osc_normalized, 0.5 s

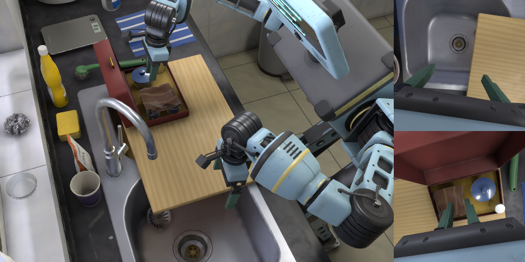R 587 -223 136, 21 0 -98, 1 -100 1, 26. L 521 224 130, 17 -2 -99, -11 -99 0, 110. Base. Camera 784 821 1141, -20 -60 -77, -95 33 -1

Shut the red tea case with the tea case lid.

[0.317, -0.071, 0.555, 0.005, -0.073, 0.001, -0.01, 0.000, 0.000, 0.000, 0.000, 0.000, 0.000, -1.00, 0.000, 0.000, 0.000]
